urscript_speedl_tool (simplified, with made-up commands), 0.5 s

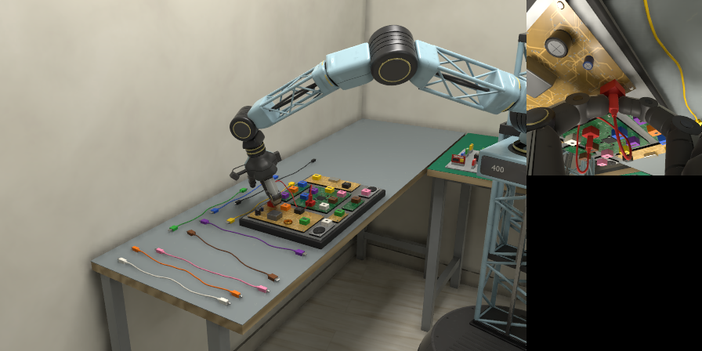R 16 688 1575, 27 95 14, -30 -5 95, 6, tips 0 -17 157, 30 127 155, 0 12 160, -30 126 155. Base. Camera 739, -1 36 93, 100 3 0

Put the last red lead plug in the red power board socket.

speedl(in_tool([0.002, 0.001, -0.027, 0.00, 0.01, 0.00]), a=5)
rq_move(225)
set_thumb([0.000, -0.018, 0.000])
set_index([0.000, 0.000, 0.000])
set_middle([0.000, 0.020, 0.001])
set_ring([0.000, 0.000, 0.000])
set_base([0.000, 0.000, 0.000])
